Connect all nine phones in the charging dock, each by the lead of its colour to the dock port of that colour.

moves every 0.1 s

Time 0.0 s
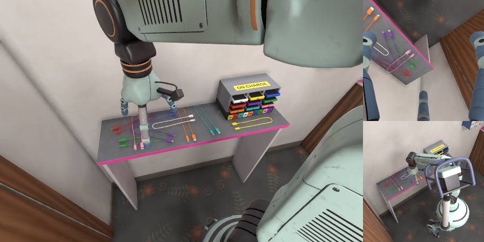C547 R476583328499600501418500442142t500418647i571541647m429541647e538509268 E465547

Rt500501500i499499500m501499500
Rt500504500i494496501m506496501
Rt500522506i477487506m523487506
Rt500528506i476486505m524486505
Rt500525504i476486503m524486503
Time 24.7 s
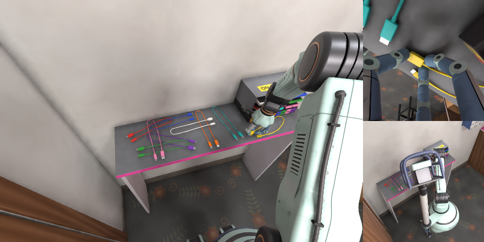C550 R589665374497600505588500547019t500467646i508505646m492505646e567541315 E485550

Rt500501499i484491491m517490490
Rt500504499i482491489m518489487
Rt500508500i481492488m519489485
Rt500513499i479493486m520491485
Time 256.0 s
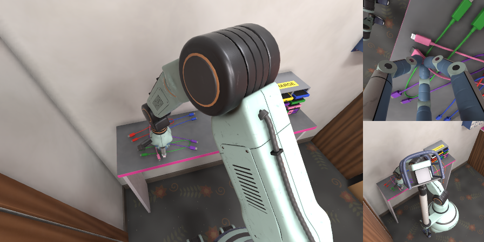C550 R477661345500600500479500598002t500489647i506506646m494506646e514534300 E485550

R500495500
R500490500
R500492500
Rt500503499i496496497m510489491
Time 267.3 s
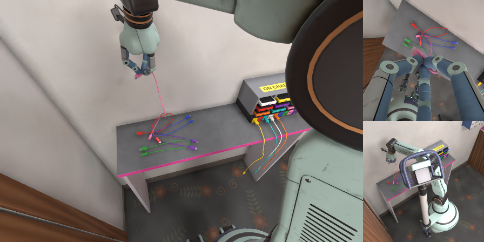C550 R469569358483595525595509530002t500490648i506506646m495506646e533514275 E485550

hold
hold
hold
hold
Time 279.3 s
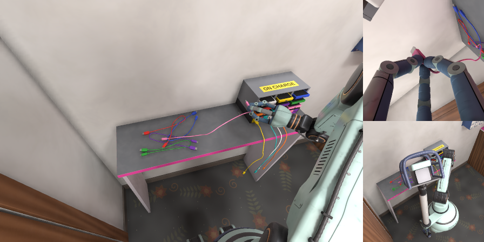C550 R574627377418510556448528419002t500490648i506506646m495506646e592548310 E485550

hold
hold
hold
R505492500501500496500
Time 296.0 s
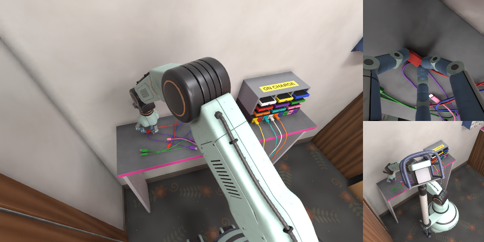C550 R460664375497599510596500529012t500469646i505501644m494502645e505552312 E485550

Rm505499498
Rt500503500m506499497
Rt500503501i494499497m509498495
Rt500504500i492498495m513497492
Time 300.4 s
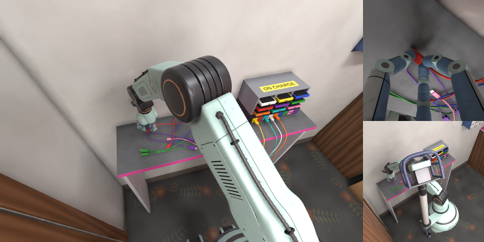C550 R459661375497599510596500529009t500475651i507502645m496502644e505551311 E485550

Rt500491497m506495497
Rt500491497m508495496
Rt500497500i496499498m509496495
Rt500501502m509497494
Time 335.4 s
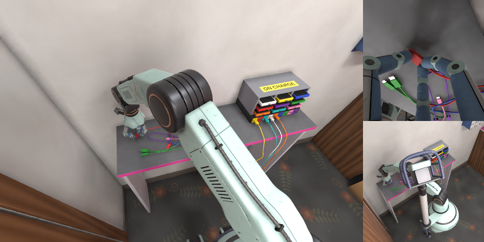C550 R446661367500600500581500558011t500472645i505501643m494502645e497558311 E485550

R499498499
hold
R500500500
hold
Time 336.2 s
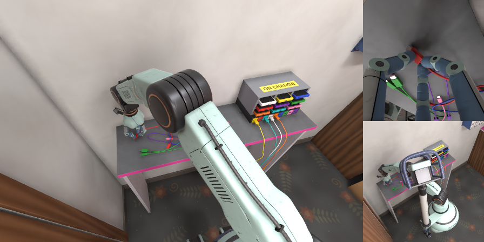C550 R446661367500600500581500558007t500477649i505501645m494502645e497558311 E485550

Rt500504500i492500496
Rt500504500i496500497
Rt500505501i497500498
Rt500506501
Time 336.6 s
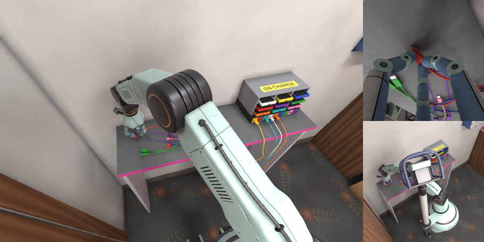C550 R446661367500600500581500558006t500479651i506502645m495502645e497558311 E485550

Ri493499496
Ri490499494
Ri487498492
Ri484497490
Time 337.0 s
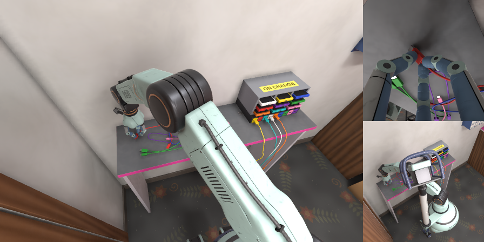C550 R446661367500600500581500558006t500480651i506503645m495503645e497558311 E485550

Ri484496490
Ri492498496
R500500500i495498497
R499498499i496498498
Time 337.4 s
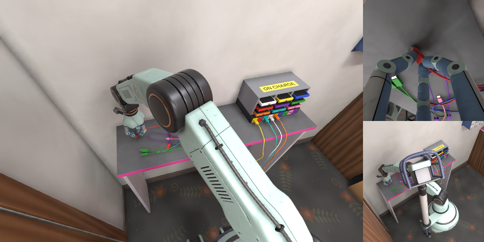C550 R446661367500600500582500558006t500480651i506503645m495503645e497557311 E485550

R499498499
R499497499i492497495
R499498500i488496493
Ri485494491
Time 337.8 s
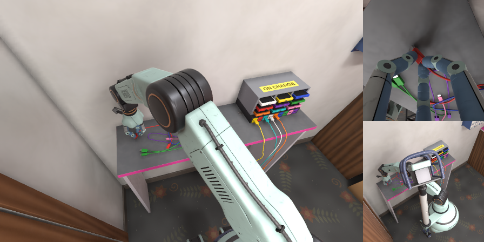C550 R445660367500600500581500558005t500480652i506503645m495503645e497557311 E485550

Ri484495490
hold
Rt500517493i484496490
Rt500521490
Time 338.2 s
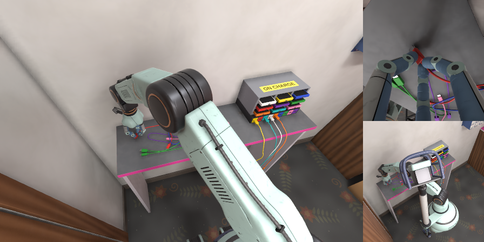C550 R445660367500600500581500558003t500484650i505504645m494503646e497557311 E485550

Rt500524488
Rt500522487i486492490
Rt500519487i488489490
Rt500514489i490485490
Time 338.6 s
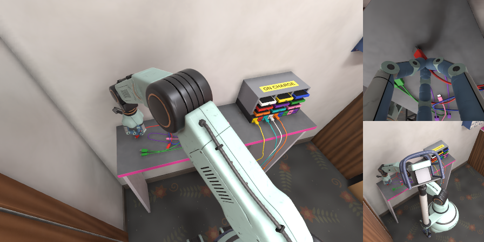C550 R445660367500600500581500558000t500496643i505509646m494508647e497557311 E485550

Rt500509493i491482490
Rt500503498i494488494
Rt500498503
hold
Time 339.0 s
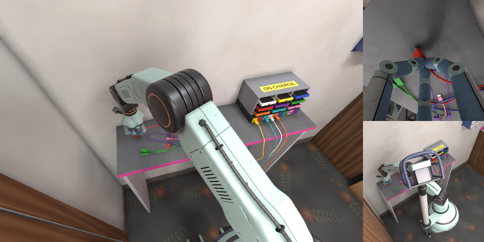C550 R445660367500600500581500558000t500493644i506507646m494506646e497557311 E485550

hold
Rt500497502
Rt500496503i493490494
R500500500t500495503
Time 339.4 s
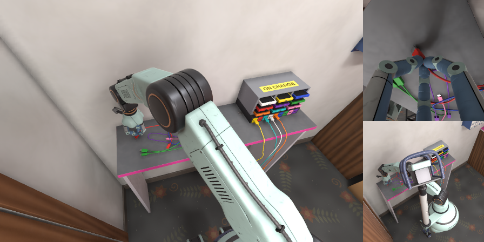C550 R445660367500600500581500558001t500490646i506505646m495505646e497557311 E485550

R498496499i493490494
R496491498t500497503i493490494
R492489496t500498502
R488489493
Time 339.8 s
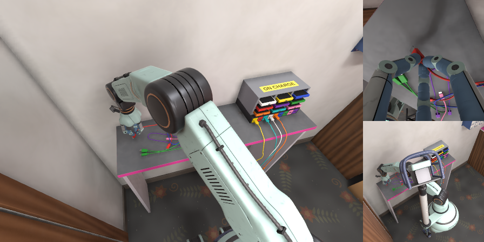C550 R443656366500600500581500558003t500485649i506503646m495503646e497556309 E485550

R486489491
R486489490
R484488490
R481485489
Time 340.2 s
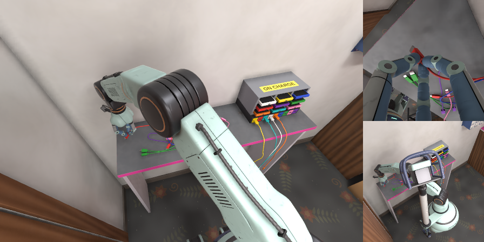C550 R436651361500600500581500558003t500485649i506503646m495503646e494555306 E485550

R480485488
R480485488
R480485488
R480485488
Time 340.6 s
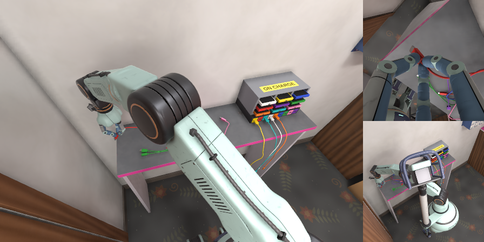C550 R427644356500600500581500558003t500485649i506503646m495503646e491555303 E485550

R479485488
R480486489
R487491493
hold
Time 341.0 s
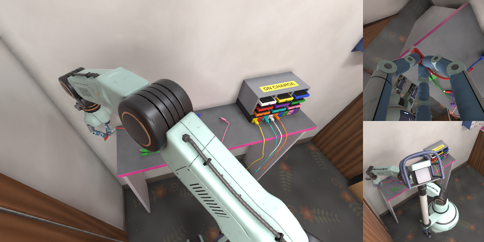C550 R421639352500600500581500558003t500485649i506503646m495503646e488556301 E485550

hold
hold
hold
hold
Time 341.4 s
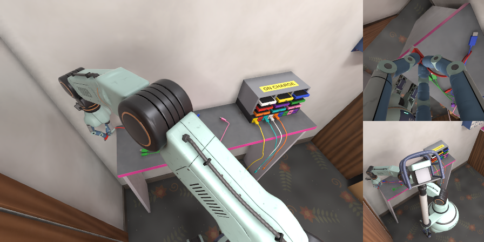C550 R421639352500600500581500558003t500485649i506503646m495503646e487556301 E485550

hold
hold
hold
hold
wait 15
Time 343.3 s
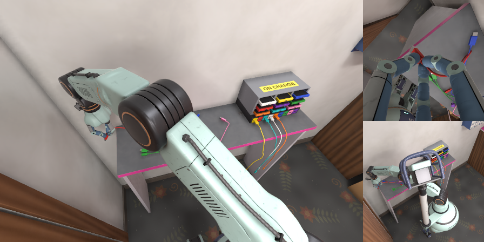C550 R421639352500600500581500558003t500485649i507503646m495503646e487556300 E485550

hold
hold
hold
hold
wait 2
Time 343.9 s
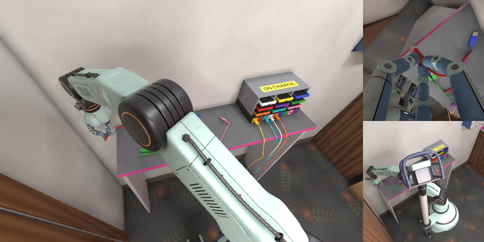C550 R421639352500600500581500558003t500485650i507503646m495503646e487556300 E485550

hold
hold
hold
hold
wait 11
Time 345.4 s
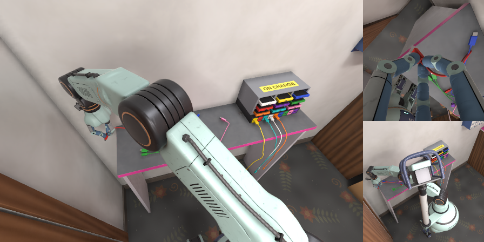C550 R421639352500600500581500558003t500484650i507503646m495502646e487556300 E485550

hold
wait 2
R500497500
R502484501
R505471503
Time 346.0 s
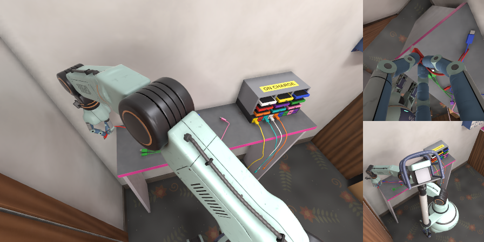C550 R421634352500600500581500558003t500484650i507503646m495502646e488555300 E485550

R511464507502500501500
R517463510502500502500
R521463511502500502500
R524465512503500502500
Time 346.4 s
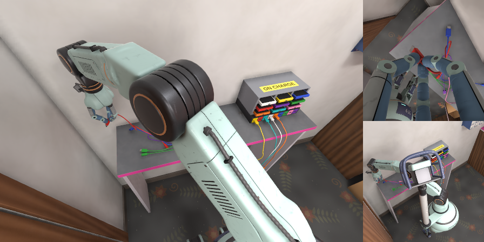C550 R429618356497600504582501558003t500484650i507503646m495502646e495546299 E485550

R526467513503500502500
R528469513503500502500
R529471513503499502500
R531472513503500502500
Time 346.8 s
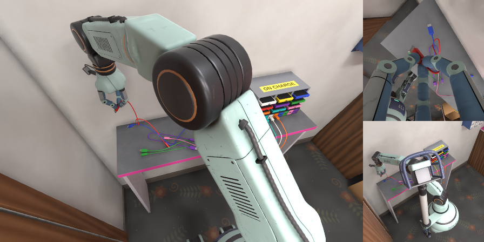C550 R441605362493599508581501558003t500484650i507503646m495502646e505536296 E485550

R531472512502500501500
R528470511502500501500
R522469509
R516472505
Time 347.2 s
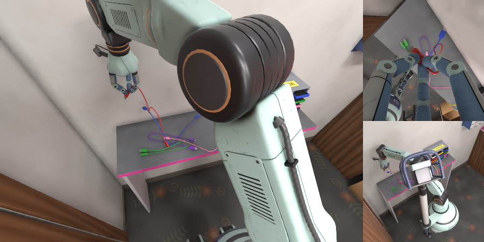C550 R453592367491599511581501558003t500484650i507503646m495502646e514529294 E485550

R509483503
R502494501
hold
hold
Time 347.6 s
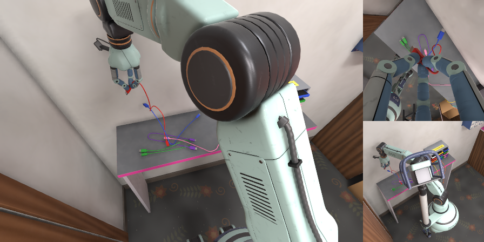C550 R454589367492599511581501558003t500484650i507503646m495502646e515529294 E485550

hold
hold
hold
hold
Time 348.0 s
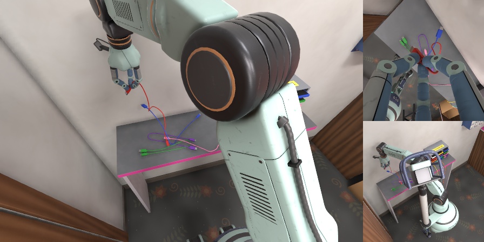C550 R454589367492599511581500558003t500484650i507503646m495502646e515529294 E485550

hold
hold
hold
hold
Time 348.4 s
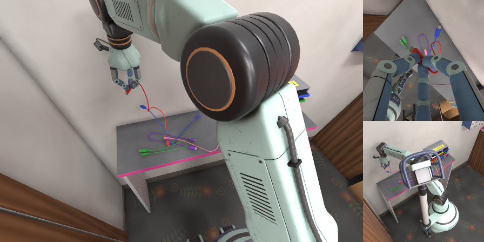C550 R454589367492599511581500558003t500484650i507503646m495502646e515529294 E485550

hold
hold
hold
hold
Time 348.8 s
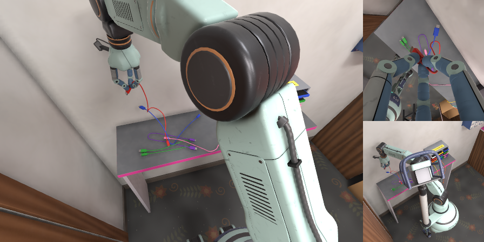C550 R454589367492599511581500558003t500484650i507502646m495503646e515529294 E485550

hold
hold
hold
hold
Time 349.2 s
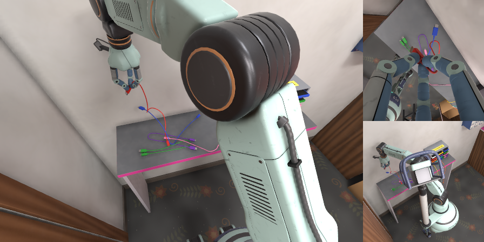C550 R454589367492599511581500558003t500484650i507502646m495503646e515529294 E485550

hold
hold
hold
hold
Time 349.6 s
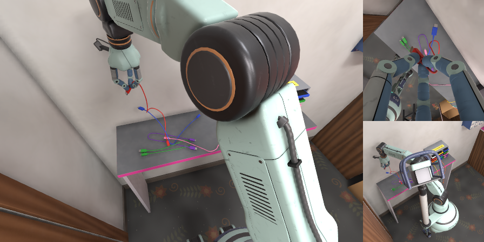C550 R454589367492599511581500558003t500484650i507502646m495503646e515529294 E485550

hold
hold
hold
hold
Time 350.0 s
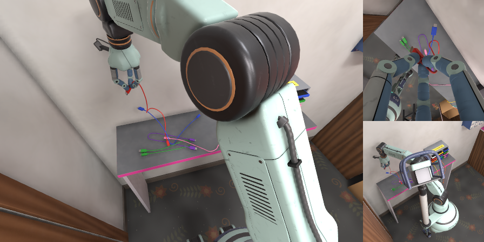C550 R454589367492599511581500558003t500484650i507502646m495503646e515529294 E485550

R492496496501500502500
R483492491502501504500
R479490489503502504500
R479490489503501504500
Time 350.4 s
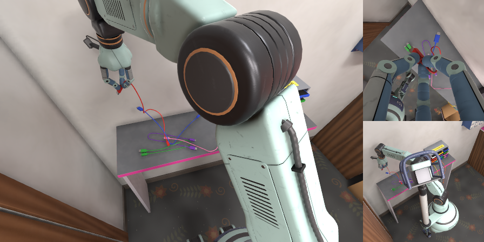C550 R447586363487598514582503557003t500484650i507502646m495503646e514528292 E485550

R479490490503501504500
R480489490502502505500
R483483490503502505500
R486476491503502505500
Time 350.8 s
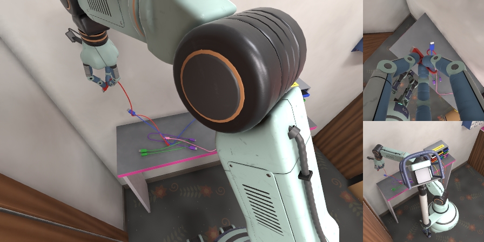C550 R439579359481596519583506555003t500484650i507502646m495503646e513526288 E485550

R487472491503503505500
R487471492504503505500
R486472491504503505500
R487474492503503505500
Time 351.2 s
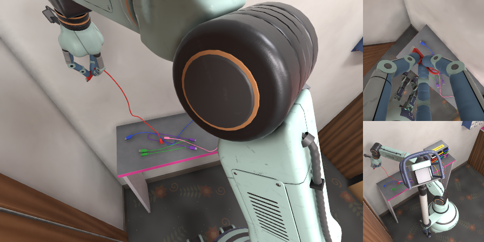C550 R433567355475594525585510552003t500484650i507502646m495503646e513524285 E485550

R493484495502501503500
hold
R500500500
hold
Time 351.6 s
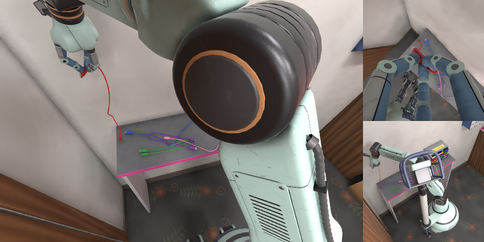C550 R431564355473593526585511551003t500484650i507502646m495503646e513524284 E485550

hold
hold
hold
hold
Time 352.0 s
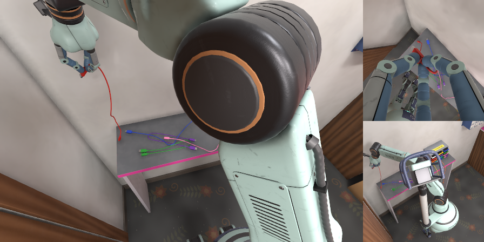C550 R431564355473593526585511551003t500484650i507502646m495503646e513524284 E485550

hold
hold
hold
hold
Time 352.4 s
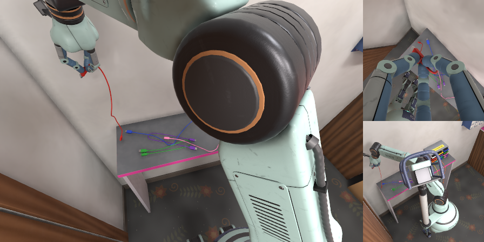C550 R431564355473593526585510551003t500484650i507502646m495503646e513524284 E485550

hold
hold
hold
hold
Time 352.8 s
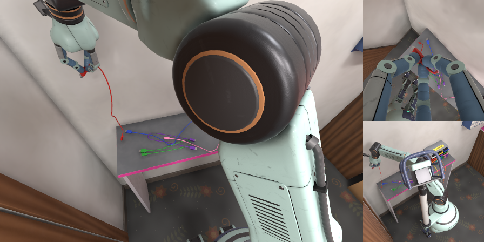C550 R431564355473593526585510551003t500484650i507502646m495503646e513524284 E485550

hold
hold
hold
hold
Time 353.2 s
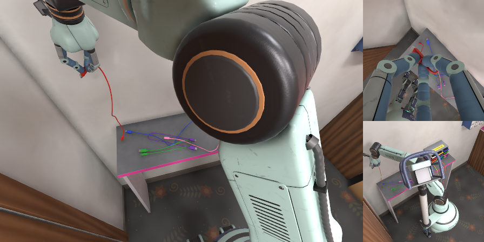C550 R431564355473593526585510551003t500484650i507502646m495503646e513524284 E485550

hold
hold
R507491502
R516481505499500499500
R527475508498500498500
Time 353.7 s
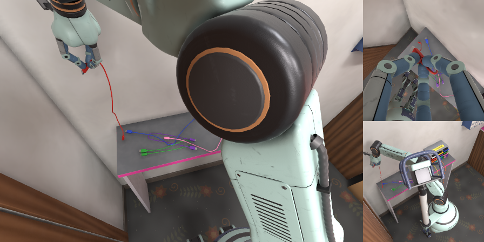C550 R435560355473593525585510551003t500484650i507502646m495503646e514523284 E485550

R536474510497501497500
R545475508496503496500
R551479506496505496500
R555483502495507495500
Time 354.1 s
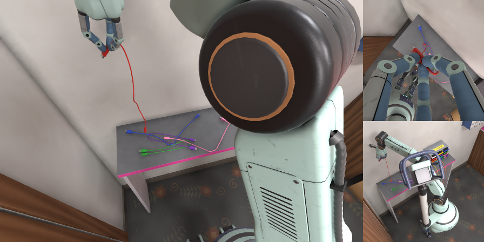C550 R454549359479595522588509547003t500484650i507502646m495503646e521521285 E485550

R557488499493509494500
R557492498493510494500
R558494497492511493500
R558495495492512493500
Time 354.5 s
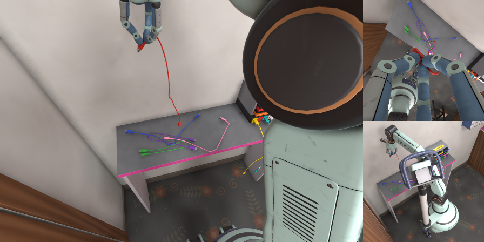C550 R479545358489598514594505534003t500484650i507502646m495503646e529517283 E485550

R558497494492513494500
R559498494491514495500
R558498494492515495500
R559499494494516496500
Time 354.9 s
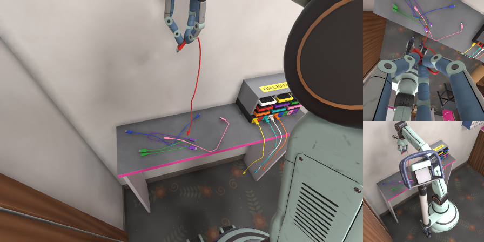C550 R505544355498600503599502513003t500484650i507502646m495503646e537515279 E485550

R559500492497517498500
R560500492499518499500
R560500492500518499500
R558501493500518499500
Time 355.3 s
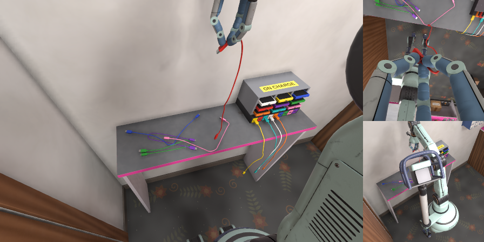C550 R531544352499600500599501487003t500484650i507502646m495503646e544511271 E485550

R558501494500519499500
R559502494500520499500
R560503494499520499500
R560504495499520499500
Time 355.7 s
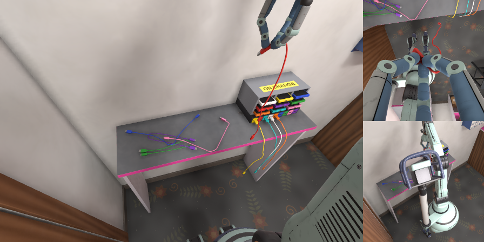C550 R557545349499600500591501458003t500484650i507502646m495503645e547510268 E485550

R559505496500520498500
R560506497500520498500
R559507498500520499500
R559511500500520499500
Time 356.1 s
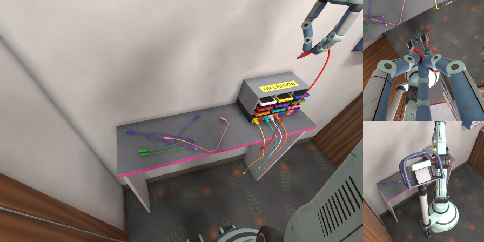C550 R582547347499600500575501433003t500484650i507502646m495503645e552511271 E485550

R559515501500519499500
R555523501501518500500
R549533501503518501500
R538543500507517503500
